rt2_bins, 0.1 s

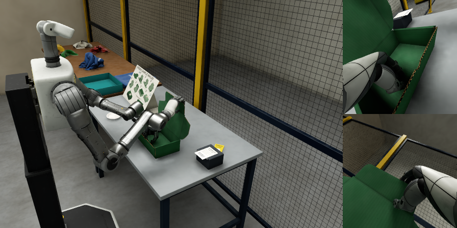R 708 -15 274, 77 44 -47, 41 22 88, 43, tips 14 25 133, 25 89 135, 6 78 135, -11 75 132. L 547 66 19, -15 -7 -99, -86 51 9, 15, tips 16 -34 135, 25 -67 135, 7 -64 134, -11 -43 72. Base. Camera -28 -1387 1063, 39 79 -48, 90 -44 2

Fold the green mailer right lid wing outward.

0 126 129 127 133 121 128 186 129 129 128 127 127 129 128 128 128 128 128 128 128 128 128 128 128 128 190 128 128 128 128 128 128 128 128 128 128 128 128 128 128 128
